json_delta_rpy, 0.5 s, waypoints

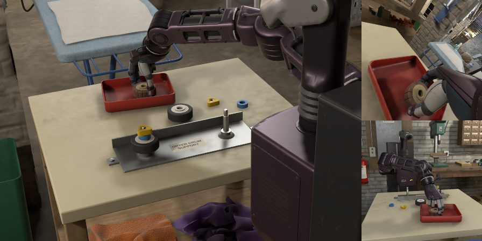R 688 -22 26, 0 1 -100, 100 5 0, 51, tips 13 4 105, 20 68 105, 5 68 105, -8 36 47, -18 35 43. Base. Camera -524 557 661, 76 -43 -48, -51 -86 -5

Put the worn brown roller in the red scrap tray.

{"arm": {"position": {"x": -0.3, "y": -0.1, "z": 3.1}, "grip": 0.81, "thumb": {"thumb_x": -0.1, "thumb_y": -8.5, "thumb_z": -0.1}, "index": {"index_x": 0.2, "index_y": 10.3, "index_z": 0.2}, "middle": {"middle_x": 0.0, "middle_y": 10.3, "middle_z": 0.1}, "ring": {"ring_x": -0.1, "ring_y": 0.2, "ring_z": -0.3}, "little": {"little_x": 0.3, "little_y": 0.0, "little_z": 0.0}}, "base": {"forward": -0.1, "left": 0.1, "turn_left": 0.0}}
